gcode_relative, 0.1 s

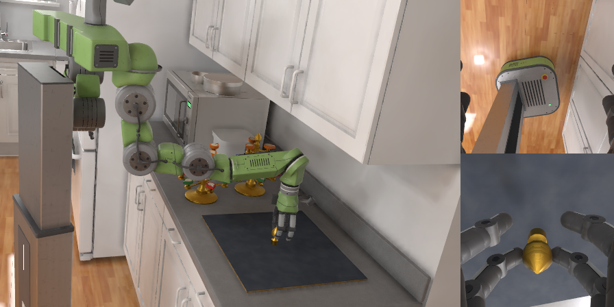R 540 -407 82, 0 0 -100, -50 -87 0, 42, tips 18 -29 147, 18 29 147, -18 19 146, -18 -20 146. L 164 532 127, 0 0 -100, 98 -21 0, 126, tips 18 74 147, 18 -74 147, -18 -74 147, -18 74 147. Base. Camera -548 -1490 893, 57 74 -35, 81 -57 13

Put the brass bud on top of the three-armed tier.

T1 G91 G1 X-0.7 Y0.7 Z0.2 A0.0 B0.0 C0.8 S41.8
